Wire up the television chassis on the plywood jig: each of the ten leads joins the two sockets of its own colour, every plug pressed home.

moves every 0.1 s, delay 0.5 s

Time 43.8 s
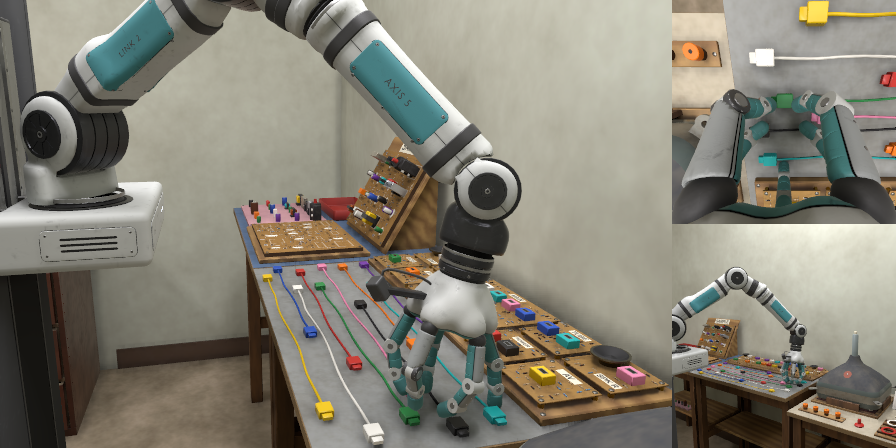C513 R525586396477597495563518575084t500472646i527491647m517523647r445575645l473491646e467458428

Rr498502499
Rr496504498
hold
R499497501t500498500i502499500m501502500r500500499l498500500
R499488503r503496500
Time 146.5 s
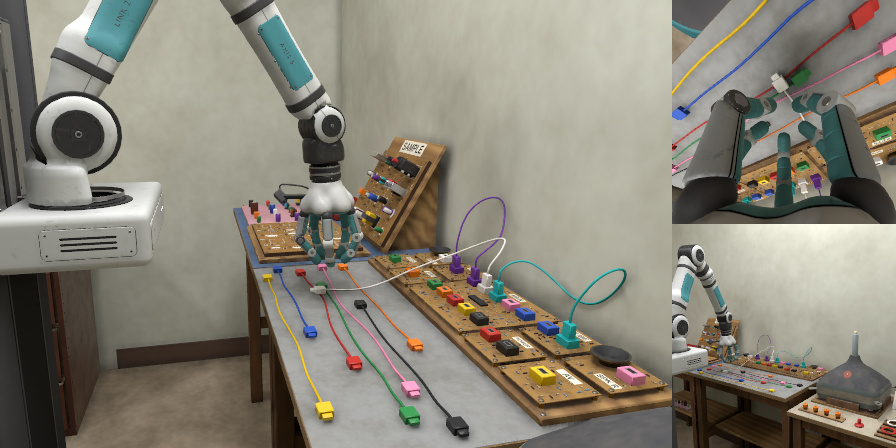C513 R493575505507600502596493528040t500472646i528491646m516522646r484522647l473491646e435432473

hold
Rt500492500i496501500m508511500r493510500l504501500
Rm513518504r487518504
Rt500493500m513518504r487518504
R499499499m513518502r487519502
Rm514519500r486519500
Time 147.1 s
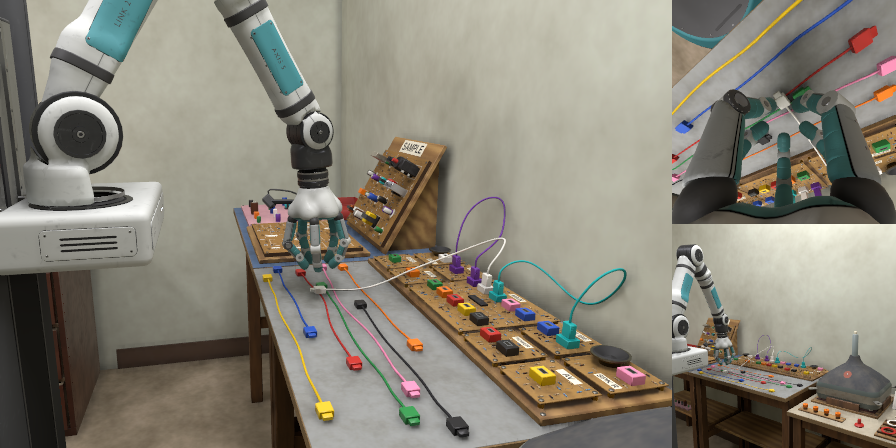C513 R491577505506600502596494528041t500472646i528491646m517523646r483523647l473491646e435432474

Rm514519498r486519498
Rm514519497r486519497
Rm514519495r486519495
Rm514519493r487519493
Rm513518491r487518491
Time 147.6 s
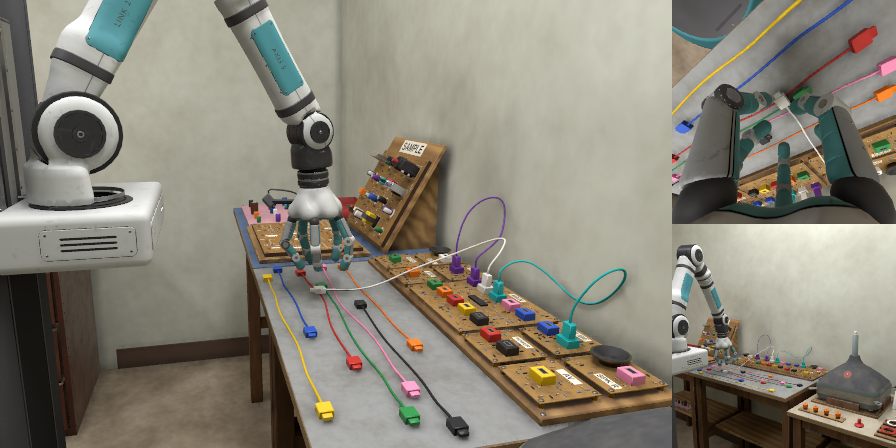C513 R491577506506600502596494528085t500464646i524492646m534547650r466546650l477492646e435432474

Rm513518489r487518489
Rm512516489r488516489
R499501499500499500500m509512491r491512491
R500509498500495500500m507509493r493509493
R500517498500491499500r495506495
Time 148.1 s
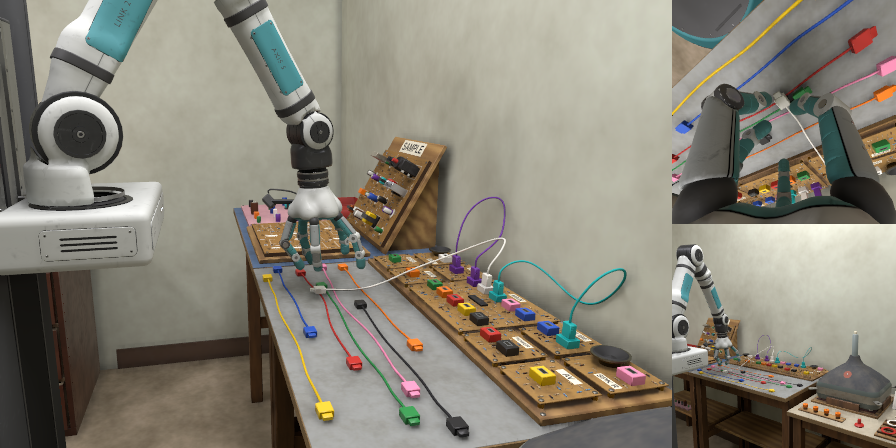C513 R491577506506600502596494528132t500463646i524492646m555575643r446575644l477492646e435432474

R500520498500490499500m502503497
R499519498500492500500
R499517498500496500500
R500513499
R500508499
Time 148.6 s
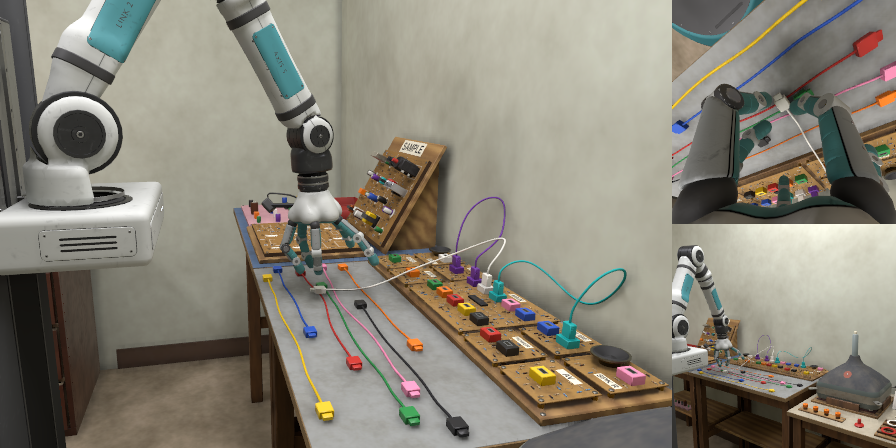C513 R491582505507600502593493536158t500464646i524492646m569595630r431594630l477492646e438434475

R499505499
hold
hold
hold
Ri491503500l509503500
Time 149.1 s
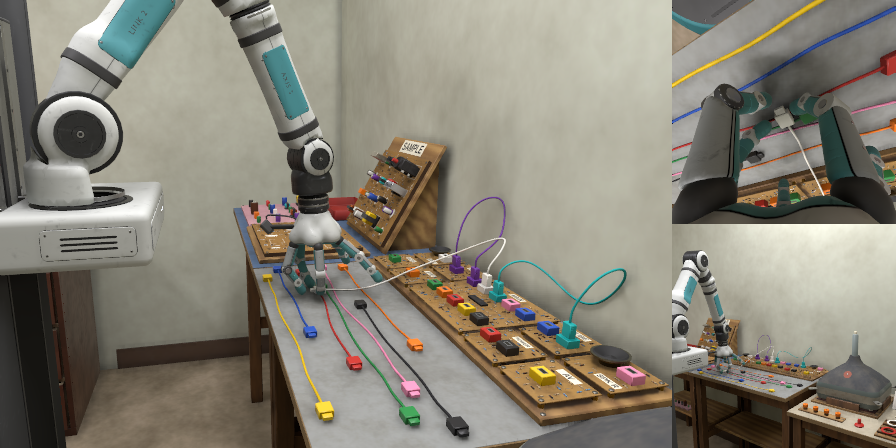C513 R491590505506600503591493541158t500464646i524492646m569594630r431595629l477492646e444438478

Ri481506490l519506490
Ri481506489l519506489
Ri482506488l519506488
Ri482504488l519503488
Ri482503488l519500488
Rt500500501l519498488
hold
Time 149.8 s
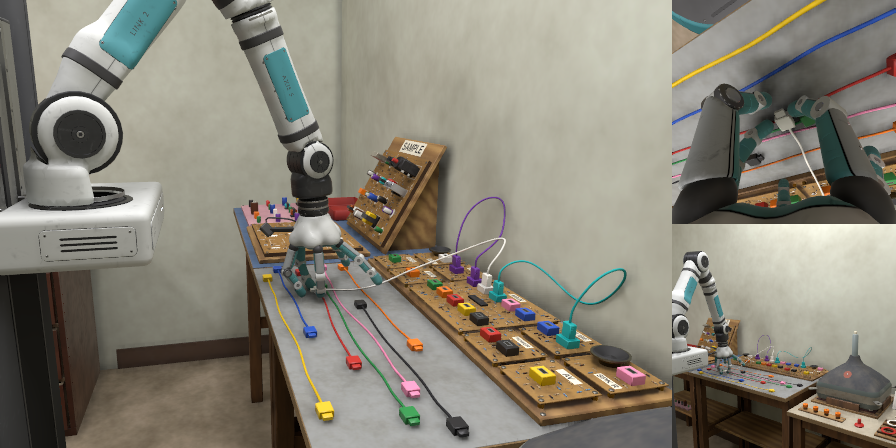C513 R491590505506600502591493541158t500464646i515496643m569594630r431595629l485497643e444438479

Ri481502487
Rl518500488
hold
hold
R498494498
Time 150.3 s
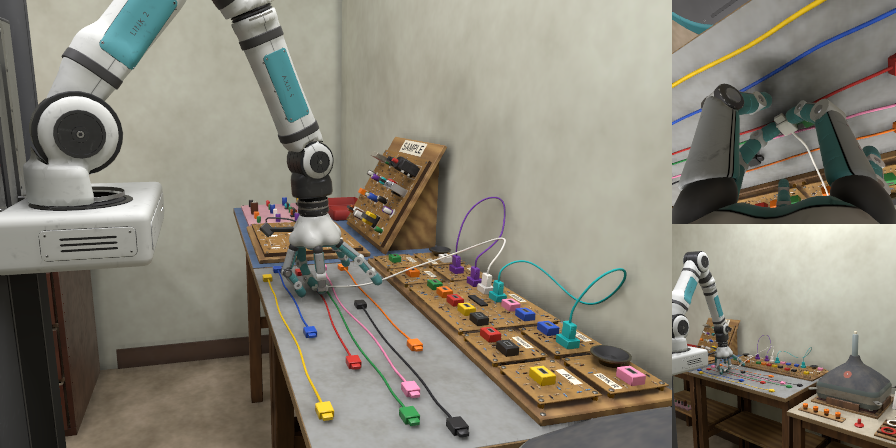C513 R491590505506600503591493541158t500464646i515497642m569594630r431595629l486499642e444438479

R496487495500501499500
R499486485501508499500
R503491476501516499500
R506499475501524498500
R505506480501527497500
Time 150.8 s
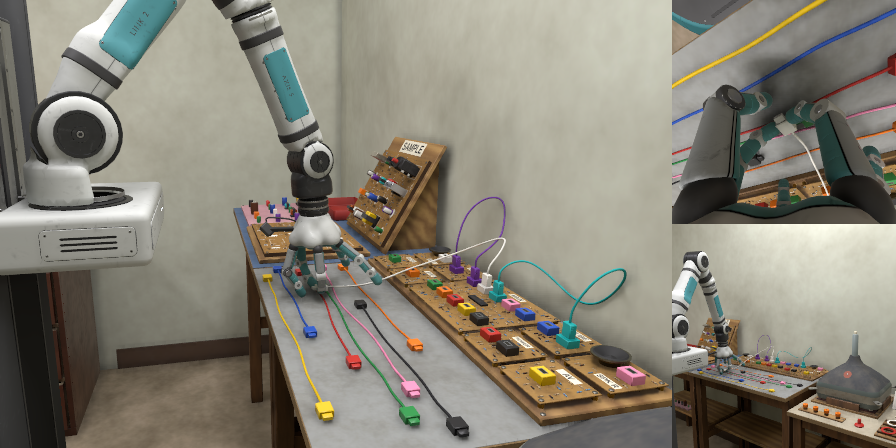C513 R491590505506600502591493541158t500464647i515497642m569594630r431595629l485499642e444438478

R503510489500520498500
R500511495500510499500
R499507498
R499501498500501500500
R500501499t500498500
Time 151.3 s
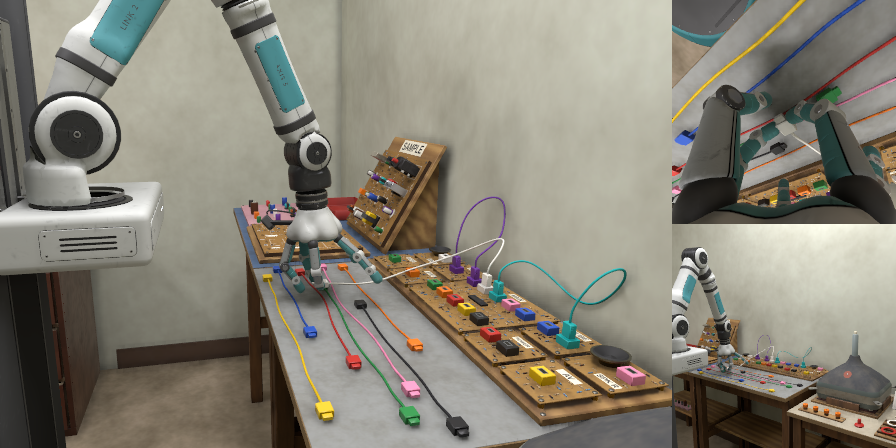C513 R492586495509600502599491514158t500464647i515497642m569594630r431595629l485499642e442435473

Rt500496500
Rt500495500i499499496l501498497
Ri509497499l491496499
Rt500495501i509496499
Rt500496502i509497499l491496499
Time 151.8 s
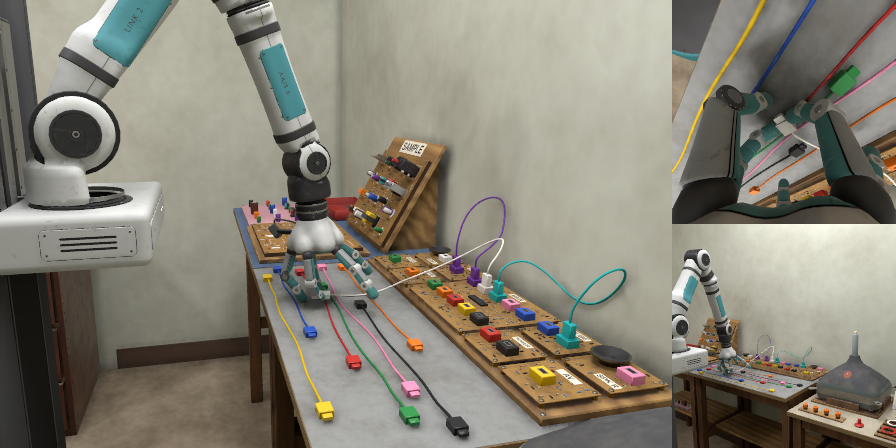C513 R492590494510599500599490499158t500465647i515497642m569594630r431595629l485499642e444437474

Rt500497503i509497498l491497498
Ri510497499l490497499
Rt500498503i512496501l488497501
Rt500498502
hold
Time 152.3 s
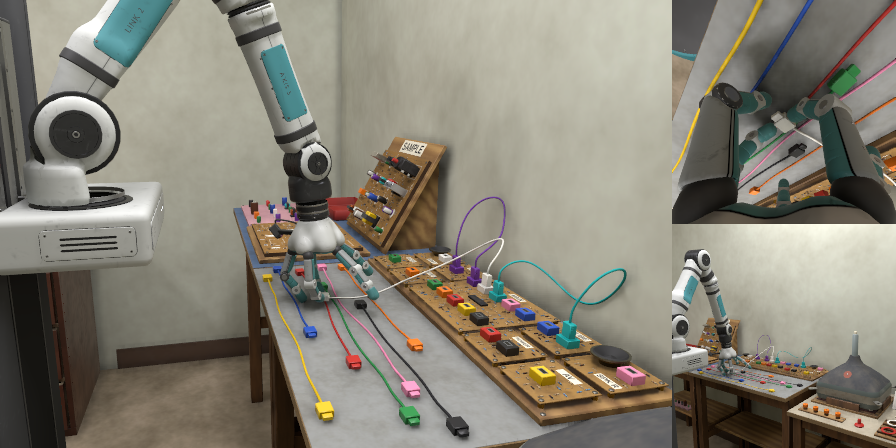C513 R493590494510599500599490499158t500463646i521494640m569594630r431595629l479496641e444437474

Rt500497500
Rt500497498i501500500
Rt500497497
Rt500498496
Rt500501501i506497506m486481515r515481515l494495506
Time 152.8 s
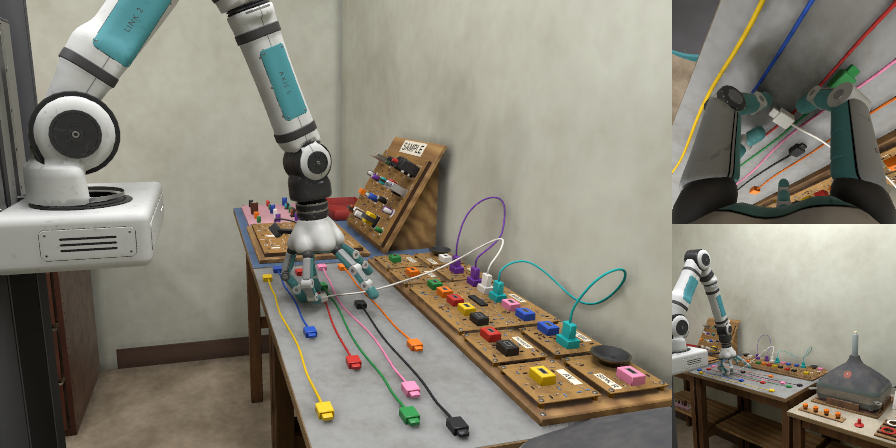C513 R492589494510600500600490499158t500464648i535490640m569594630r431595629l465492641e444437474

R499496498500499499500i503498506m481474517r520474517l497496506
R499493498t500506502i498499505m481474514r520474514l502498504
R500490498t500503501i492502502m486481506r513481506l508502501
R500488499t500504501i490503501m491488502r509487502l510503501
R499487499t500502500i496501500m493490501r507490501l504501500
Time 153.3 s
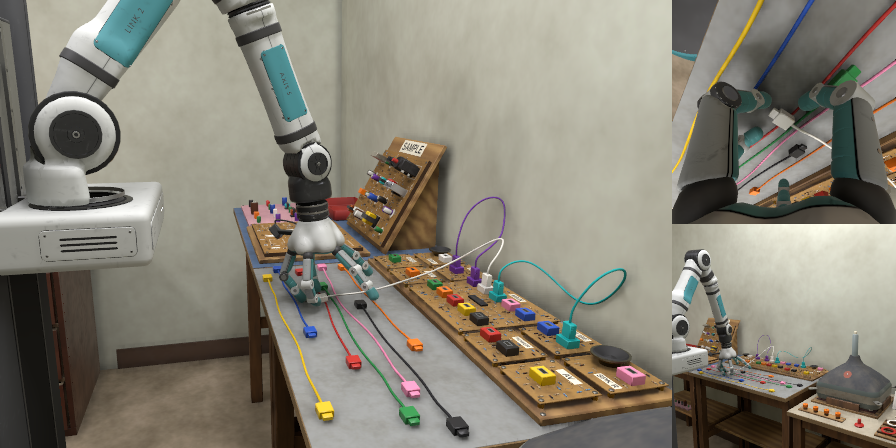C513 R493590494510599500599490500158t500462644i536490640m568594630r431594630l464491641e444437474

R499486499t500502500i496501500m493491500r507490500l504501500
R499487499m493491500r507491500
R501488499500500501500m493491500r507491500
R506488498499500506500m493491500r507491500
R511488499499500511500m493490500r507490500
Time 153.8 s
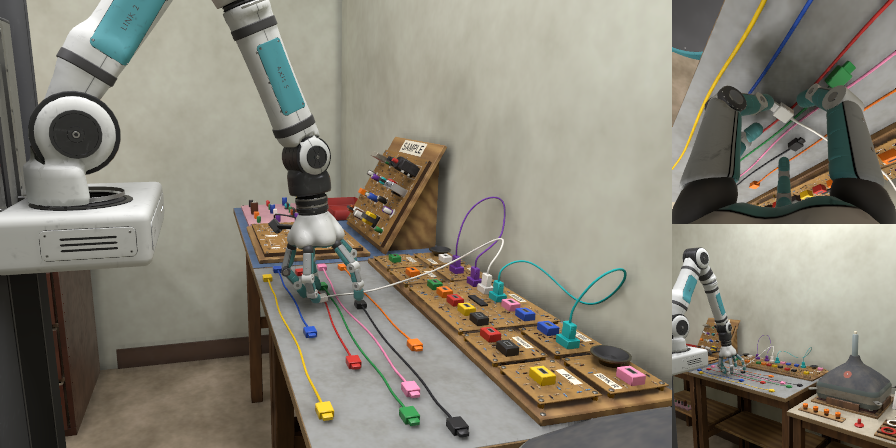C513 R493586493511599500599489500109t500467647i533489647m545562647r455562646l467490647e440434472

R508493500500500509500i499500500m493490500r507490500
R503498499m493490500r507490500
Rm493490500r507490500
Rm493490500r507490500
Rm493490500r507490500
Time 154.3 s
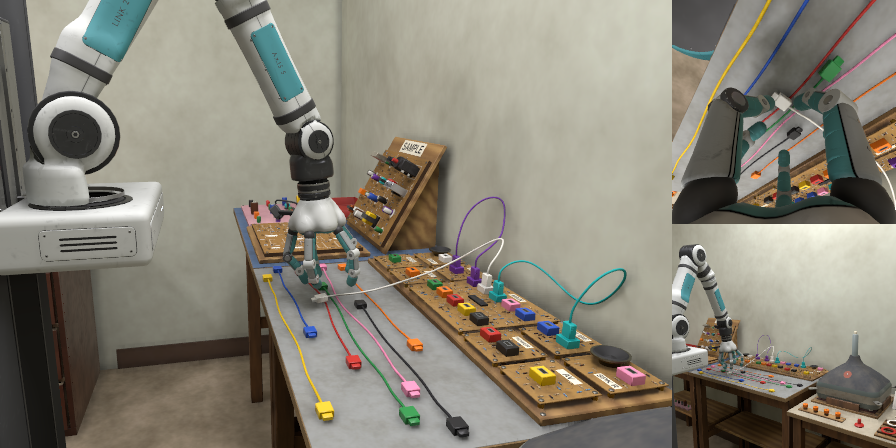C513 R494579493505600499600495501085t500469647i530490647m535549647r465549646l470490647e439433470

Rm493490500r507490500
Rt500503499i496501499m498498499r502498499l504501499
Rt500510497i487505495m494491496r506492496l514504495
R499500500500498500500t500501500i499501500m499498500r501499500l501501500
R498506501500490500500m498498501r501498501
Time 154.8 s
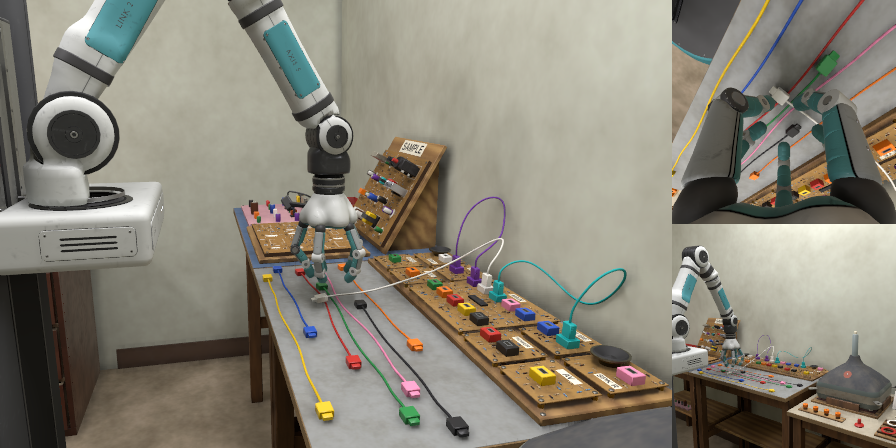C513 R496578493499600500600501501062t500469647i530490647m525535647r475535647l470490647e440434470

R497514503501483500500m500500502r500500502
R497519502501481500500m498498501r502498501l497499501
R498519501500484500500t500502499i497501499m498497499r501498499l503500499
R499516500500491500500t500506498i492502497m496494497r504494497l508502497
R499512499t500500501i501499500m499499500r501498500l500500501
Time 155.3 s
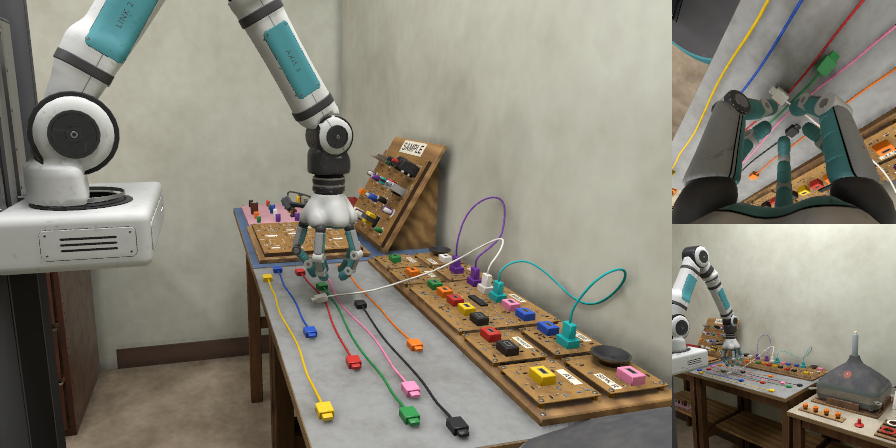C513 R496579494499600499600501504045t500474645i523493645m519526645r481526645l476492645e441434471

R499507498t500498501i503499501r500500501l497499501
R499504499
R500503499t500497501
R500502499t500497501
hold
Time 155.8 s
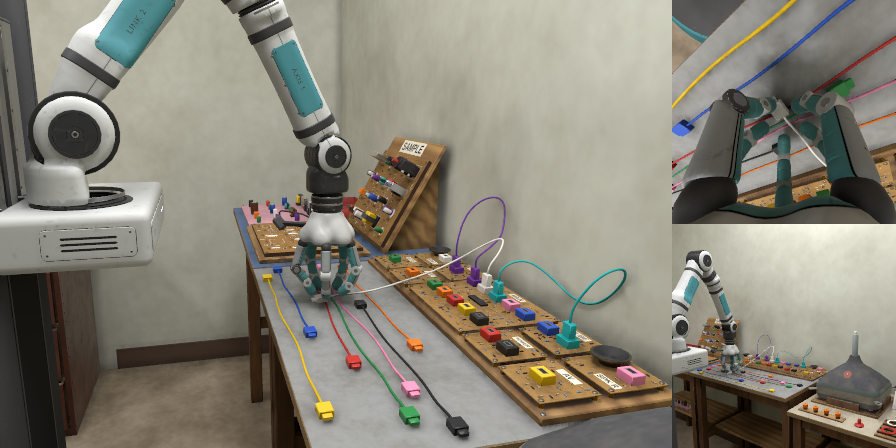C513 R495588495499600500596501530039t500474645i523493645m516522645r483523645l476492645e447439474

Rt500498501
hold
Ri492503500l509503500
Ri490503501l509503501
Ri481506490l519506490
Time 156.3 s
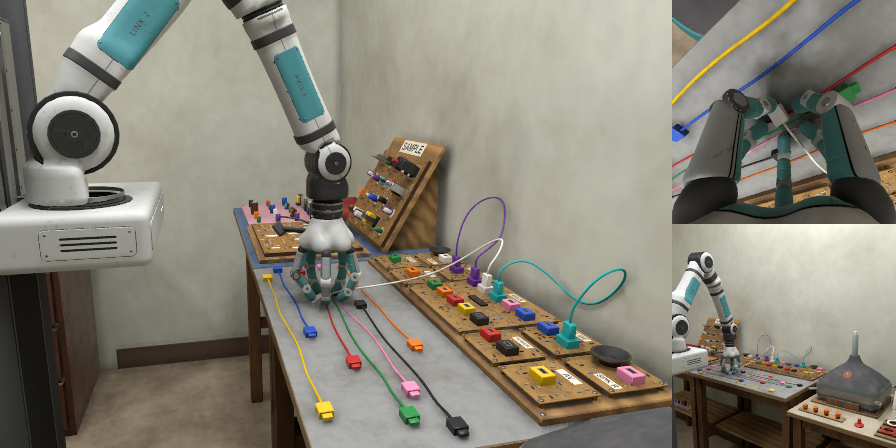C513 R495590495499600500596501529043t500470646i527491646m517524646r483523646l472491646e448439474

Ri481506489l519506490
Ri481506488l519506489
Ri482504487l518505488
Ri482502487
Rl518502488
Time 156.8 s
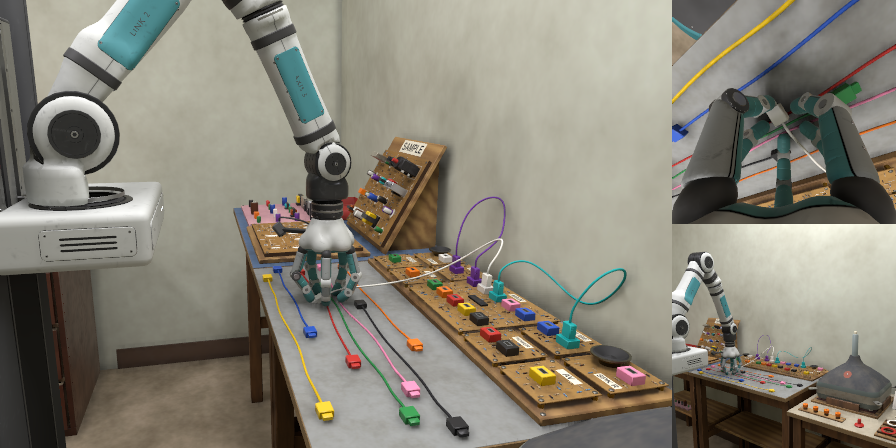C513 R495590495499600500596501529044t500469647i521493647m517524647r483524646l476492648e448439474

Ri483500489
hold
hold
R507490502
R514481504
